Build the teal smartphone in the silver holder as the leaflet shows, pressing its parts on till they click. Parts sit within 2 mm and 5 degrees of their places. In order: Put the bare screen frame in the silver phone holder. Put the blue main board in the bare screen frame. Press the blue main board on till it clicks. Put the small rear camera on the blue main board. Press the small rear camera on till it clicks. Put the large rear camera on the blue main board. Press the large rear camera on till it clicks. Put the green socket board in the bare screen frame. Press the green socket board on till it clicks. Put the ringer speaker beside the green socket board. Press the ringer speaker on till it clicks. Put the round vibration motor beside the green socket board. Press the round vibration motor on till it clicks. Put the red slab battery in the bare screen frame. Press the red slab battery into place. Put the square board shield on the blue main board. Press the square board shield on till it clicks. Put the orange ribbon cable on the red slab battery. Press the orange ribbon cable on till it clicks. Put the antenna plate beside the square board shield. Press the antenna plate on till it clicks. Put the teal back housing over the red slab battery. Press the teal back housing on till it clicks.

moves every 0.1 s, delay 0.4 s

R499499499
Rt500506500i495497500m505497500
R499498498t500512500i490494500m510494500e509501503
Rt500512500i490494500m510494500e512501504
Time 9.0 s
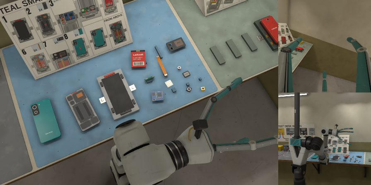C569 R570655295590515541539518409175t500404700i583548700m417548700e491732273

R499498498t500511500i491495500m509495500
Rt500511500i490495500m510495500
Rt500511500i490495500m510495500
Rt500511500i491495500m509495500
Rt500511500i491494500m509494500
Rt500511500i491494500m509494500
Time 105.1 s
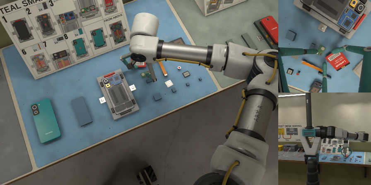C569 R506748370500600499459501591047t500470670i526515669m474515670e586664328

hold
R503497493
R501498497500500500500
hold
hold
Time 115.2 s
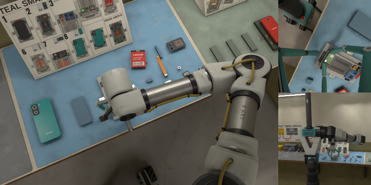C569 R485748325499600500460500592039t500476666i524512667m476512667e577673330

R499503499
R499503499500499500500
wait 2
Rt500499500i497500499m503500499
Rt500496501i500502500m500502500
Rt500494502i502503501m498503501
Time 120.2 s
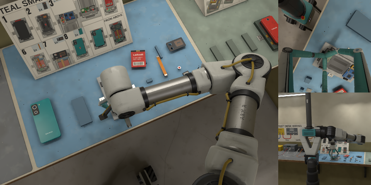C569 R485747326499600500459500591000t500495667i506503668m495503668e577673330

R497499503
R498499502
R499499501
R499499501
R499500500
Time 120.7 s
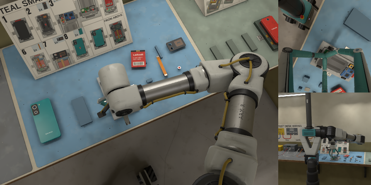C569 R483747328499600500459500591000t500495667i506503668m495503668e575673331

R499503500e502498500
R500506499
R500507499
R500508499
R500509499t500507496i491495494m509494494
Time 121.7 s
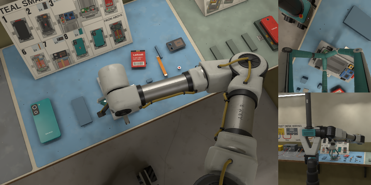C569 R483749329499600501459499591000t500496665i505503666m495503666e575673331

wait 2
R500505499
R501497499t500524483m530482477
R507484503t500515489i480488486m521487485
R517472508t500496499i498499498m502499498
R532472517t500483503i513507502m488507502
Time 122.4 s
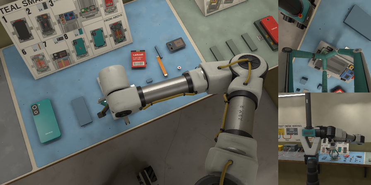C569 R483750329499600502459498591000t500498663i504503664m495503664e575673331

R547482524500499500500t500482504i514509503m486509503
R556492530t500487503
R560497533499498500500e550477473
R561498534t500499500m498501500e546477472
R561498534500498500500i501500500
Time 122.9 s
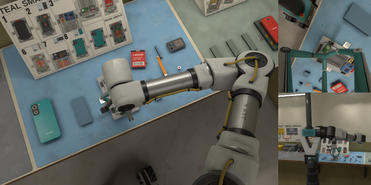C569 R488744332500600501459499591002t500492664i506503664m494503665e579669330

R562498534
R562498534
R562498534500499499500
R561498533500498499500
R558498532
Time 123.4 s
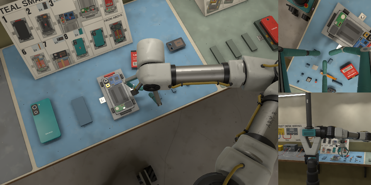C569 R511742346499600500457500590030t500478667i518511668m481511668e599660320

R553498529
R540501522
R526503514
R513503507
hold
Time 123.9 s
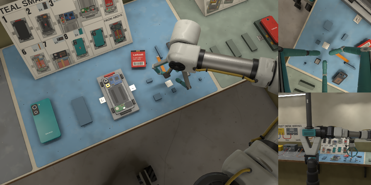C569 R536742361499600499455500589031t500478668i519511668m481511668e611654310

hold
hold
hold
hold
hold
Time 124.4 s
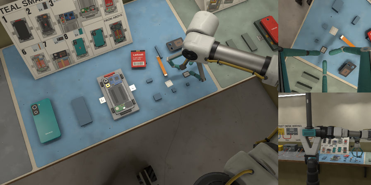C569 R547743367499600500455500589031t500478668i519511668m481511668e614653306

hold
R499503498
R498509497
R498517496
R498522496501499500500
R498521496
R499516497
R499508498
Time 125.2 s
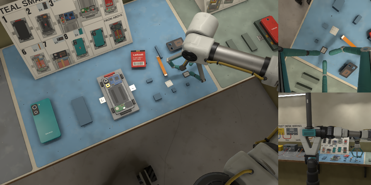C569 R547745367500600500455500589031t500478668i519511668m481511668e614653306

R499503499500500500500
hold
hold
hold
hold
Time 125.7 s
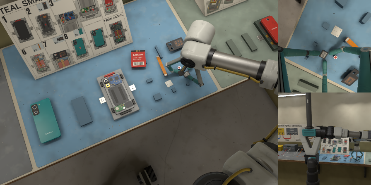C569 R547752367500600500454500589031t500478668i519511668m481511668e614655307

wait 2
R500500498
R500501498500501500500t500503500i497498500m502498500
Rt500505500i496497500m504497500
Rt500505500i496497500m504497500
Rt500501499i499500499m501500499
Rt500502498i496498498m503498498
Ri496498497m504498497
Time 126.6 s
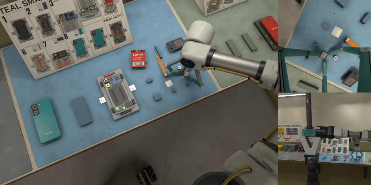C569 R547753366500600500455500589028t500480668i517510668m482510668e613656307

Rt500503499
hold
hold
R499496499
R499492499
R499486499m503498499
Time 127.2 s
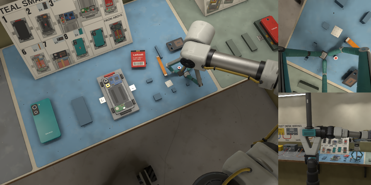C569 R547753366500600500455500589022t500483666i515509667m484509667e613656307

R497482498
R487480492
R474480484i498499500m502499500e496495506
R458485475500501500500t500501499e490500512
R446491469
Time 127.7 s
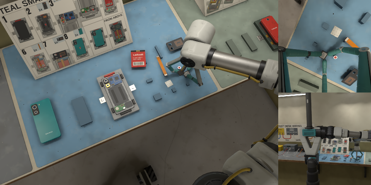C569 R547751366500600500455500589022t500484666i515509667m484509667e614655307

R440496465
R437498464500501500500
R437499463500502500500
R436498463
R436498463500502501500
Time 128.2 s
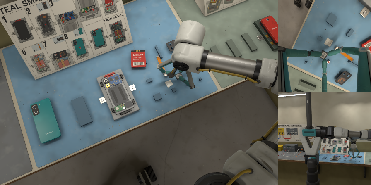C569 R536745360500600500455500590022t500484666i515509667m484509667e611655310

R437498463e460518526
R440499465e458516525
R447500469500501501500
R463505478
R479509487
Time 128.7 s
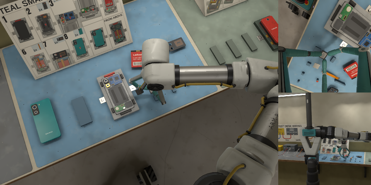C569 R510745345500600500457500590022t500484666i515509667m484509667e598662321

R492509493
R497505497
Rt500501500m503499498
hold
hold
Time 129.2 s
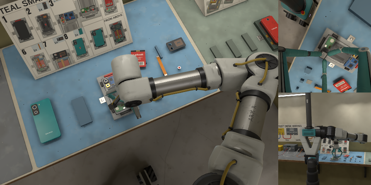C569 R491746334499600500459499591022t500484666i515509667m484509667e583669328

hold
hold
hold
R500500499
R499501500501501499500
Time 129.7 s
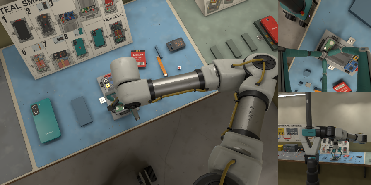C569 R491748334499600500458499591022t500483667i515508667m485508667e583670328

R499503500
R499503500
R500502499500500500500
Rm501499500
Rt500501500i499500500
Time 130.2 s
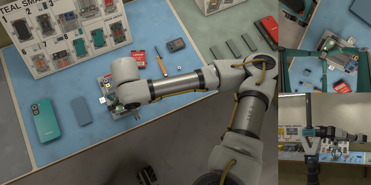C569 R491748334499600501459499591021t500483667i515508667m485509667e583670328

Rt500499500i501500500m499500500
Rt500498500
Rt500497500i502501500m498501499
Rm499501500
R499499499t500498501
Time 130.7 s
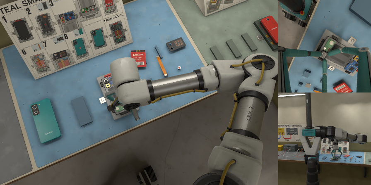C569 R491749334499600501459499591021t500484666i515509667m484509667e582670328

R499497499t500499501
R499495499
R499493499
R500492499i501500500
hold
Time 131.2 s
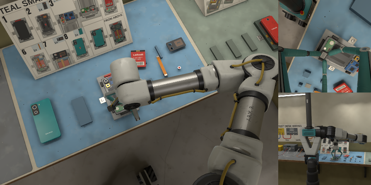C569 R491749334499600500459499591026t500481666i517510667m483510667e582670328

Rt500499501m499500501
hold
R499498499
hold
hold
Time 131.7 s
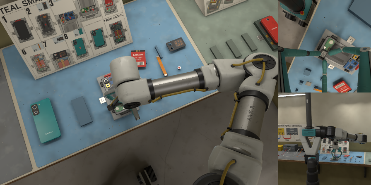C569 R491747334499600501459499591027t500480667i518510667m483510667e582669329

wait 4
R500499498t500505500i496498500m505498500
hold
R500499497t500505500i496498500m505498500
R500499497t500505500i496498500m505497500
R500499496t500505500i496498500m504497500
R500499496t500505500i496498500m504497500
R500499496499500499500t500505500i496498500m505497500
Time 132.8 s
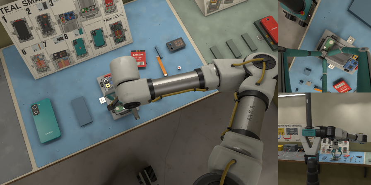C569 R491747334499600501459499591019t500484668i515508667m486508668e582669329

R500500497t500505500i496498500m505498500
R499502498t500505500i496498500m505498500
R500504499t500505500i496498500m504498500
R500507499i496498500
R500508499t500501499i499499500m501498499
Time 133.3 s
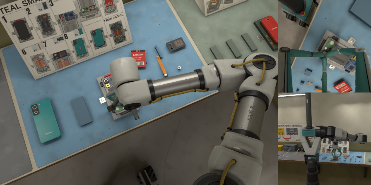C569 R491747333500600500459500591004t500492668i509505667m493504668e583669329

R499509499t500506496i493496495m508495494
R499511499t500516489i482489486m519488485
R499513499t500525481i472484476m529482475
R500514499t500526480i470482474m532481473
hold
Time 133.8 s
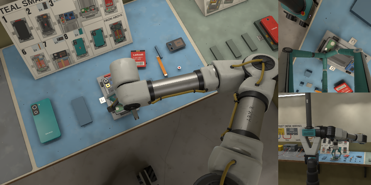C569 R491748333500600500459500591000t500495667i506504668m495503668e582670328

Ri470483477m531482476
hold
hold
R500505499
R501497499t500524482
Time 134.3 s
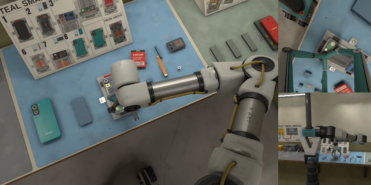C569 R491750333500600501459499591000t500498663i505503664m496503664e582671328

R507485504t500517488i478487485m523486484
R516474511t500502498i493496497m507496497
R530472522t500491503i505503502m494503502
R543481531t500490503i507504502m493504502e538475483
R552490538i506504502m493504502e541476478
R555494542
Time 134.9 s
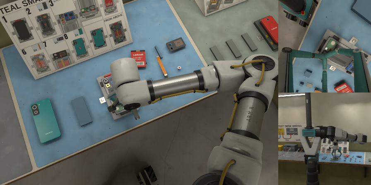C569 R492748334500600500459500591000t500497664i505502665m496502665e583670328

R556495542i501501501
R556496543
R556496542
R555496542501500500500
R553496540
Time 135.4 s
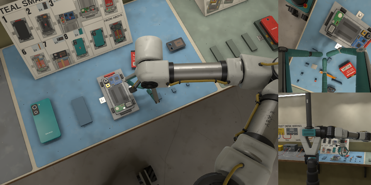C569 R510742348500600499459500591013t500487667i511506667m489506668e596661322

R548497536
R537499527
R524501517
R512502509
R505501503
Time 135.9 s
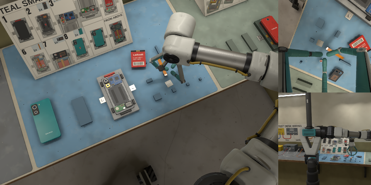C569 R533741366499600500459500591013t500487667i511507667m488506668e607656314

hold
R500499499
hold
hold
hold
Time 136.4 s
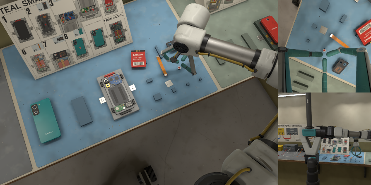C569 R541741373500600500459500591013t500487667i511507667m488506668e609655312

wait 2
R499503498
R498508497
R498517496
R498522496
R498521497
R499515498
R499508498
hold
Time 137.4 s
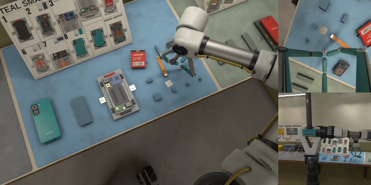C569 R541745372500600500459500591013t500487667i511507667m488506668e609656312

hold
hold
hold
hold
hold
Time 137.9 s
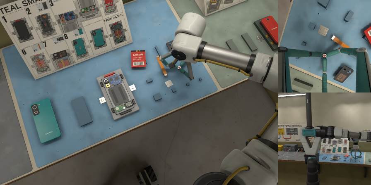C569 R540750372500600500459500591013t500487667i511507667m488506668e608658312

hold
R500500499
R500501500t500503500i498499500m503499500
Rt500505500i496497500m505498500e499497502
Rm504497500
R499499499t500501500i499500500m501499500
Rt500502499i497499498m503498498
Rt500503498i496498497m504498497
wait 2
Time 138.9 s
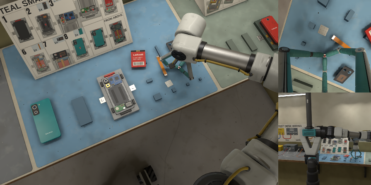C569 R540751372500600500459500591007t500490668i509505668m491505668e608657313

R500496498
R499492498
R498486497
R493481495
R481483486
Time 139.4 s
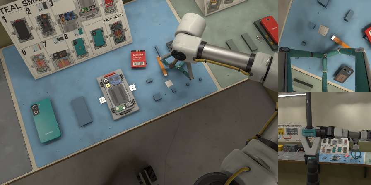C569 R540751372500600500459500591006t500492666i509505667m492505667e608657313

R467487477
R455493468
R448496463
R445498461
R445499460
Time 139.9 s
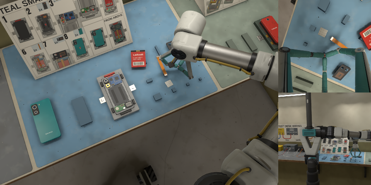C569 R538746370500600500459500591005t500491667i508505667m492505667e608656313

R444499460e473512520
R444498460
R444498460
R445498460t500502498i498499499m502498499
R445499460
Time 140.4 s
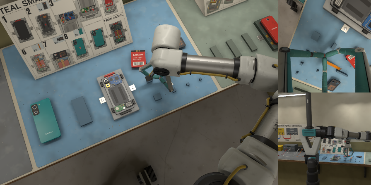C569 R519745356500600500459500591005t500491667i508504667m492505667e601660318

R446499461
R450500464e459514517
R457501469e463511514
R471504478500499501500
R484508488
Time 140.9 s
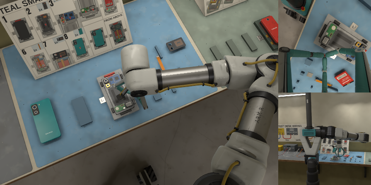C569 R496745340500600500459500591005t500491666i508504667m492505667e586667327

hold
R499504498
hold
hold
hold
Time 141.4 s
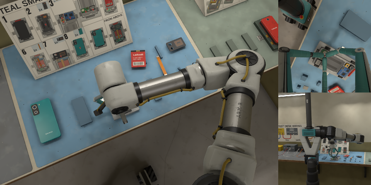C569 R481746329500600500459500591005t500491666i509505667m493504667e572672332

hold
hold
hold
R499500499
R499501500
R498502500
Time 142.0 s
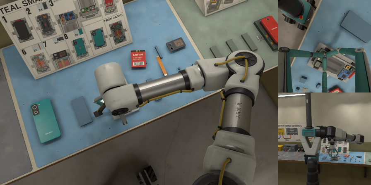C569 R481748329499600500458500591005t500491666i509505667m492504667e572672332

R499503499
hold
Rt500502499i498499499m501498499
Rt500501500i499499500m500499500
Rt500499500i501500500m499500500
R500498499t500498500i501501500m499501500
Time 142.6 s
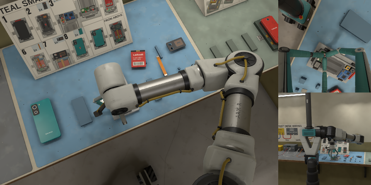C569 R480748329499600500458500591005t500491666i509505667m492504667e572673332

R499496499
R499493499m499501500
R499492499t500499501i501500500m498501500
Ri501500500
R500496499t500499501
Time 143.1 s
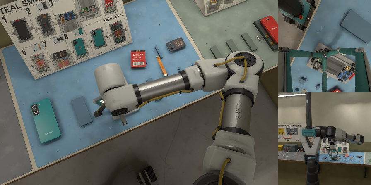C569 R480749329499600500458500591007t500491666i509505667m492504667e572673332

hold
hold
hold
hold
hold
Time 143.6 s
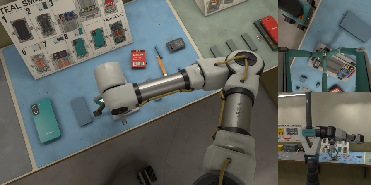C569 R480747329499600500458500591011t500489667i510505667m490506667e572672332

hold
R499499498500500499500t500504500i496498500m504498500
R499499497
R499502497t500504500i496498500m504498500
R500504498t500504500i496498500m504498500
R500507498t500504500i496498500m504498500
R500508499t500501500i499500500m501500500
R500508499t500502499i496498498m503498498
R500510499t500512492i485491489m515491489
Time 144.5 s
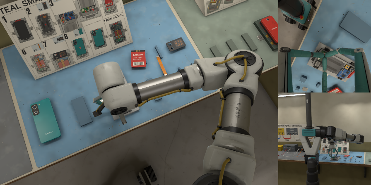C569 R480747329500600500458500591002t500492667i507504667m493504667e572672332

R500512499t500521485i474485480m526485480
R500512499t500526479i469482472m532482472
R500511499t500524481i470483475m530482475
Rt500524482i470483476m530482476
Rt500523483i470483477m530483477
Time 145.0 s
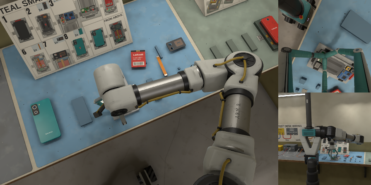C569 R480749328500600500458500591000t500495666i505502666m495503666e572673332

hold
Rt500499505i498499504m502498504
hold
hold
Rt500501503
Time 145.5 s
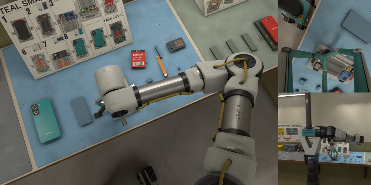C569 R480750328499600501458499591000t500497663i505502663m496503664e572674332

R500509498t500506497i490494495m510494495
R500503498t500516489i479488485m521488485
R500490499t500512491i482490487m518489487
R500472500t500498498i497498496m503498496
R503458509t500481502i514509501m486509501
R508455524500498501500t500476504i521513503m479513503
